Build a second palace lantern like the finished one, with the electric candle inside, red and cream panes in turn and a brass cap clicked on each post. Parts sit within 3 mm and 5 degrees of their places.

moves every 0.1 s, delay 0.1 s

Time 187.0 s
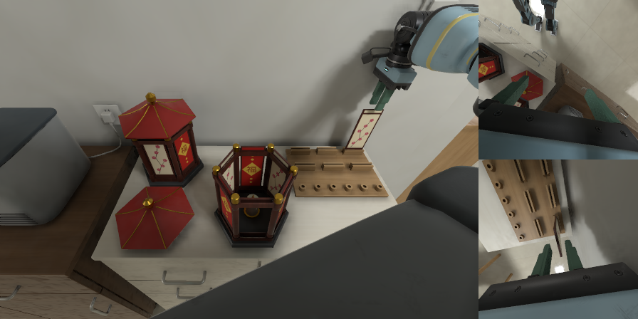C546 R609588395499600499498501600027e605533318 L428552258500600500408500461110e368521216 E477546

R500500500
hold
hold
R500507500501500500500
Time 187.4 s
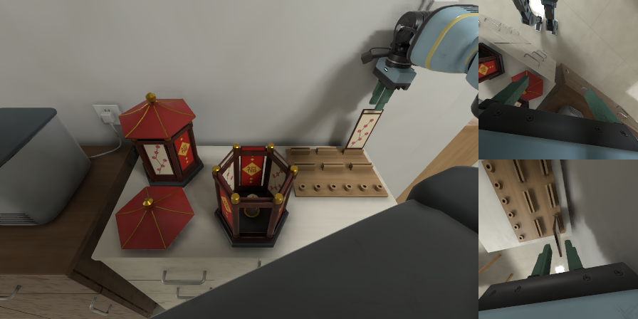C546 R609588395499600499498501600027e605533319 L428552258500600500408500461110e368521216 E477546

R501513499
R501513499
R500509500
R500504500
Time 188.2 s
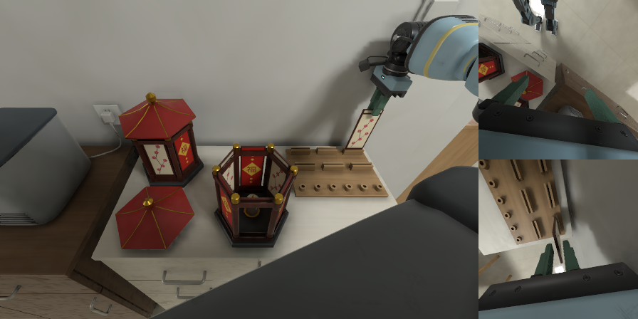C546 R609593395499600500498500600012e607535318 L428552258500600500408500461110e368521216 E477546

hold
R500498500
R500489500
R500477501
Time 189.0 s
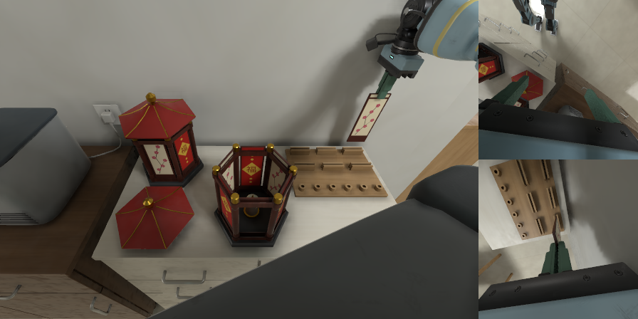C546 R607577395499600500498500600004e605529318 L428552258500600500408500461110e368521216 E477546

R475455494
R466461491
R460468489
R456474487
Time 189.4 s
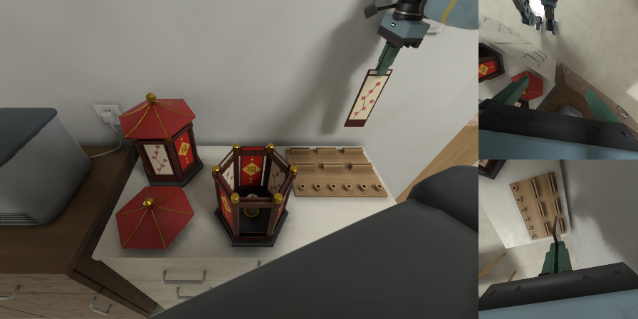C546 R595559392500600500498500600004e603520317 L428552258500600500408500461110e367521216 E477546

R454478487
R453479487e492485499
R452479486
R452479486
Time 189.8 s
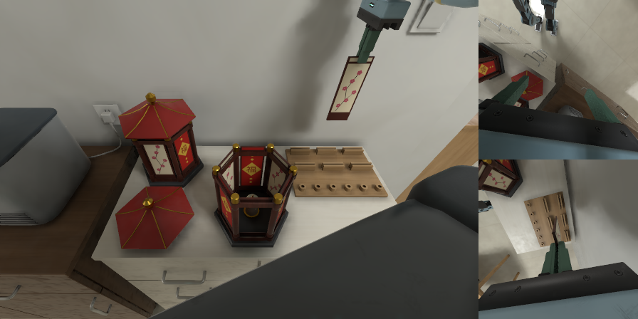C546 R575549385500600500498500600004e602514315 L428552258500600500408500461110e367521216 E477546

R454480485
R454482482
R455484478
R456486474
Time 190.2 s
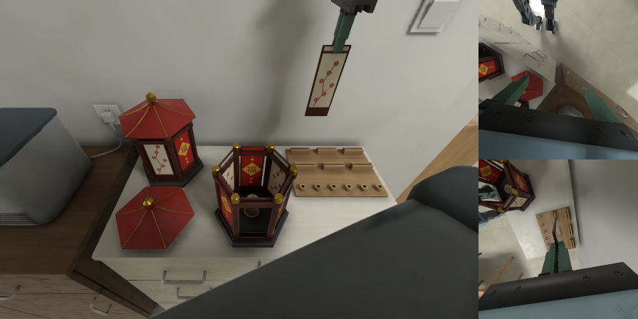C546 R555540378500600500498500600004e596509316 L428552258500600500408500461110e368521216 E477546

R459489469e494487496
R462493465
R465496460
R469500458
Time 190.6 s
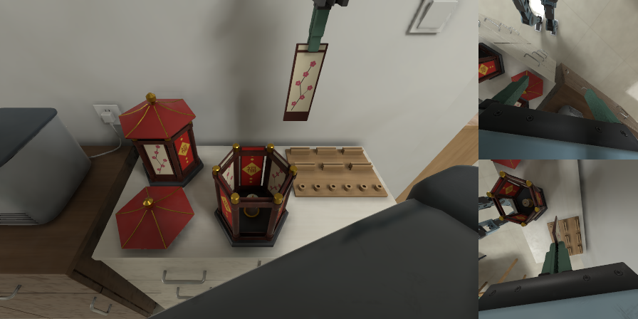C546 R537536364500600501498499600004e593504315 L428552258500600500408500461110e368521216 E477546

R473502456
R476504454e503492493
R478506453
R478507451
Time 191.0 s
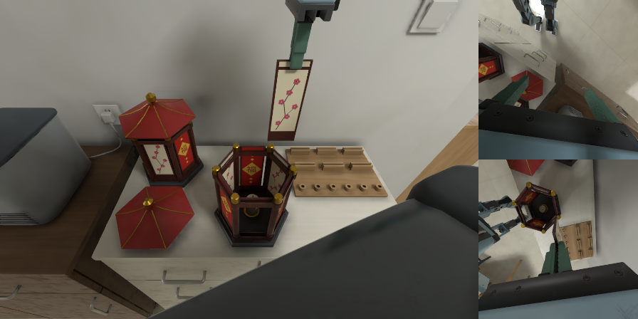C546 R526537344500600501498499600004e594501313 L428552258500600500408500461110e367521216 E477546

R478507452
R478506452
R478507452e488487496
R479507455e488487496
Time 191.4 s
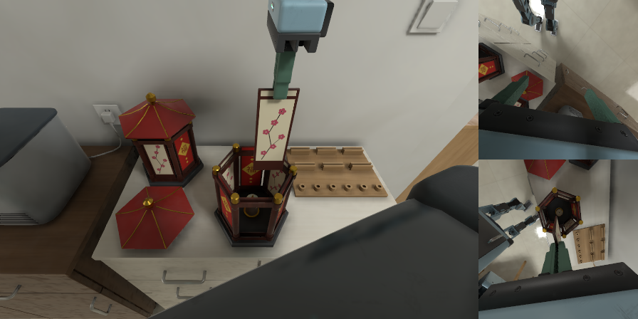C546 R516540322500600501498499600004e592497311 L428552258500600500408500461110e367521216 E477546

R484510467e489491498
R491513481
R496508493
R499504499
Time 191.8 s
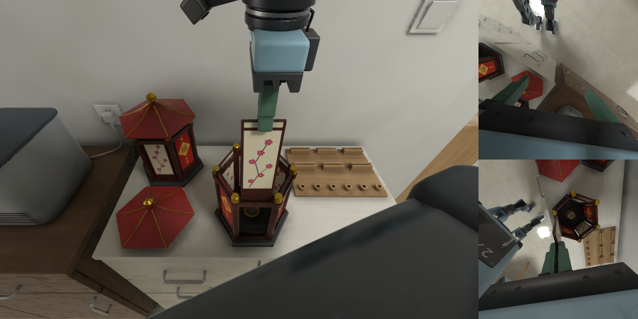C546 R511545310500600501498499600004e588493310 L428552258500600500408500461110e368521216 E477546

hold
hold
R500499500
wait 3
R500501500
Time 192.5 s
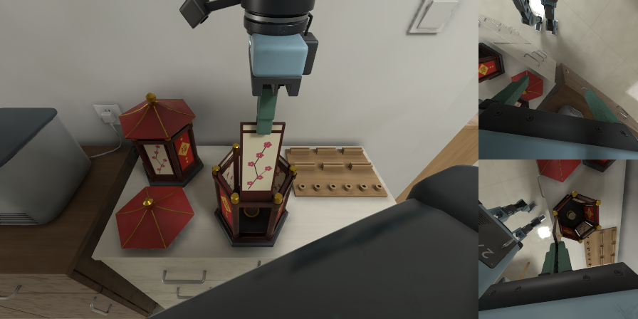C546 R511545309500600501498499600004e588494310 L428552258500600500408500461110e367521216 E477546

R501502499
R502503499
R501504499
R500504500
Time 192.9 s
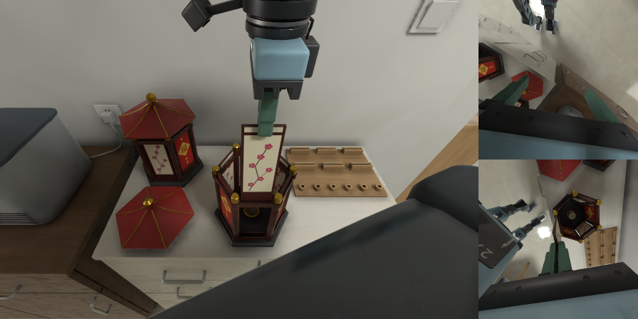C546 R511546309500600501498499600004e588494310 L428552258500600500408500461110e367521216 E477546

R500504500
R500504500
R500504500
R500503500
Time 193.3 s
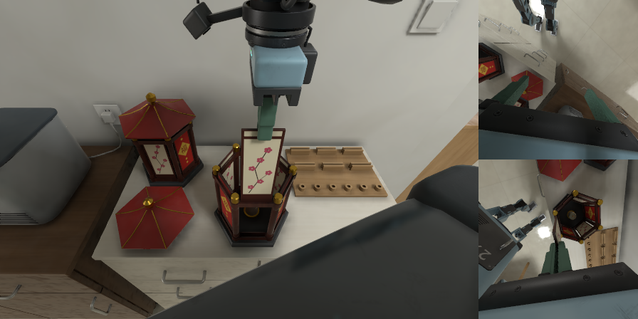C546 R511548309500600501498499600004e588495311 L428552258500600500408500461110e367521216 E477546

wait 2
R500500500
hold
R500507500
R500519500
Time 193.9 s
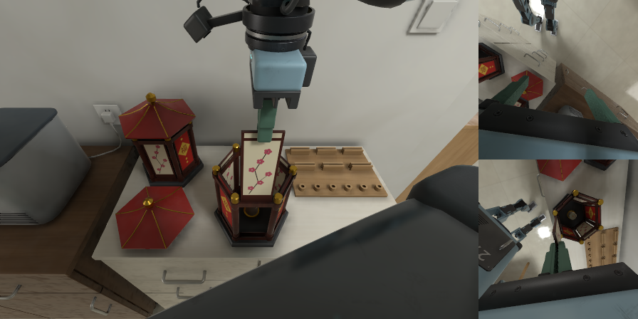C546 R511549309500600501498499600004e588495311 L428552258500600500408500461110e367521216 E477546

R500532500
R500540500e498510508
R500544500
R500544500
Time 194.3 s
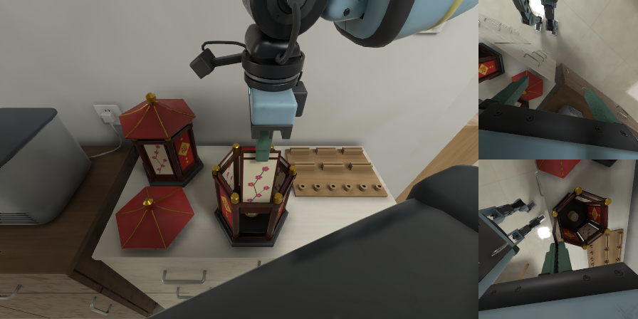C546 R511562309500600501498499600004e588499314 L428552258500600500408500461110e367521216 E477546

R500543499
R500539500
R500532500e494511508
R500522500499501500500e494507505
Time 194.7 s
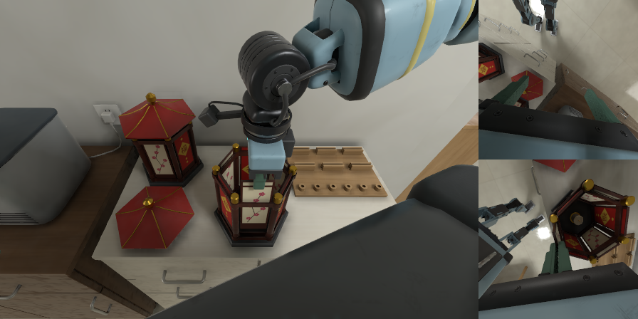C546 R511580309500600501498499600004e585506319 L428552258500600500408500461110e367521216 E477546

R500514500
R500511500
R500512500
R500512500
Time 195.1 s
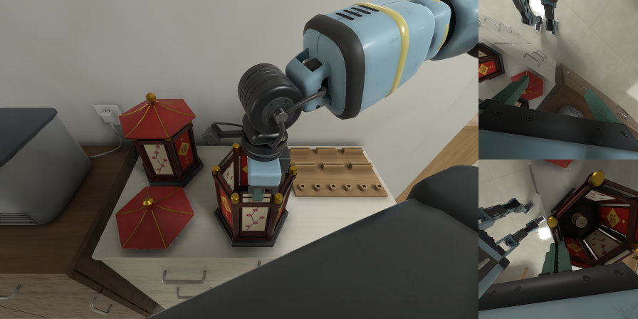C546 R511588309500600500499500600004e583509321 L428552258500600500408500461110e367521216 E477546

R500509500
hold
hold
R500501500500500500520
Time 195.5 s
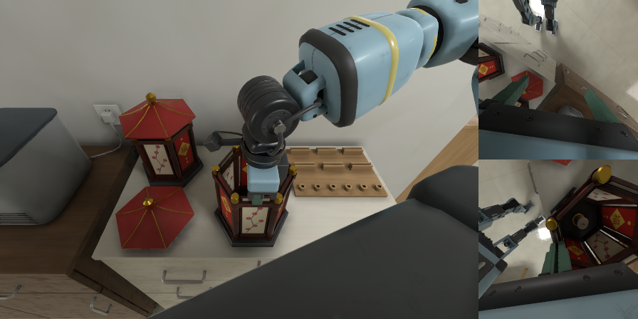C546 R511592309500600500499500600004e582510322 L428552258500600500408500461110e367521216 E477546

R499498500500500500521
R496487500
R489477501500499500506
R471482502e473486500
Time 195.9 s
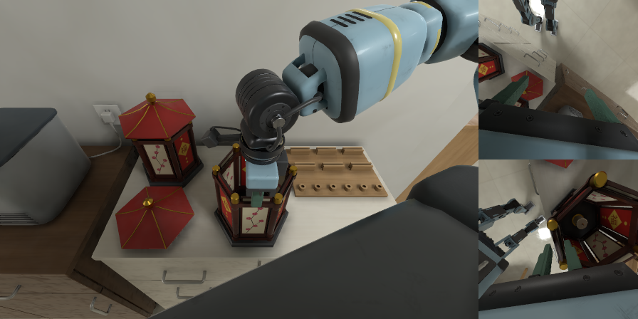C546 R509588309500600500499500600028e582509322 L428552258500600500408500461110e367521216 E477546

R454493504500500500505
R446501505
R445505506500500500504
R446510508
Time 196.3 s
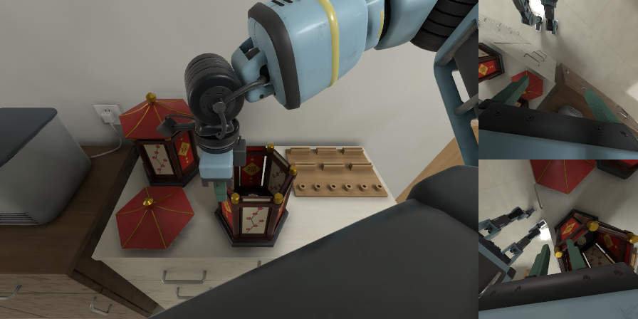C546 R490585310500600500499500600037e566506323 L428552258500600500408500461110e368521216 E477546

R449514509501500501504
R450519511e452515498
R452523514501500500503
R454527516
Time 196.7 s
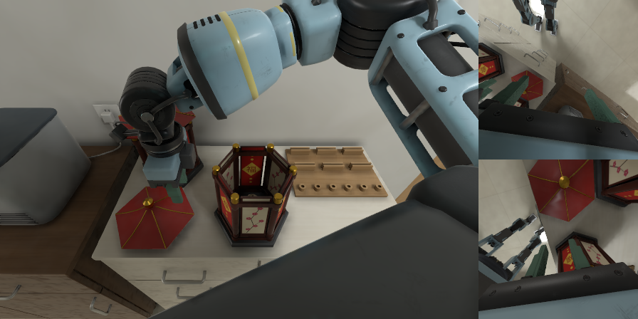C546 R467592314500600500498500600044e543512323 L428552258500600500408500461110e367521216 E477546

R456529516500500501505
R458531517
R460531517
R470530513
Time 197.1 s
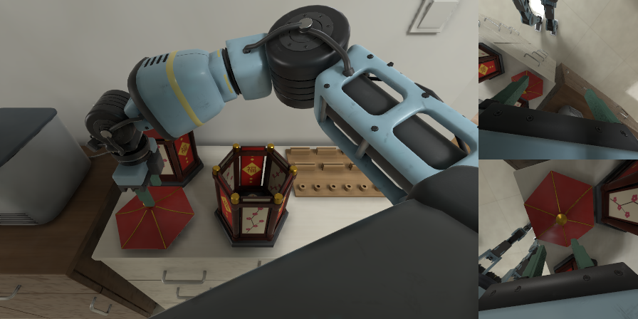C546 R448605321500600499499501600049e523525320 L428552258500600500408500461110e367521216 E477546

R482526508
R492516505
R498506503
R500501501501499500500
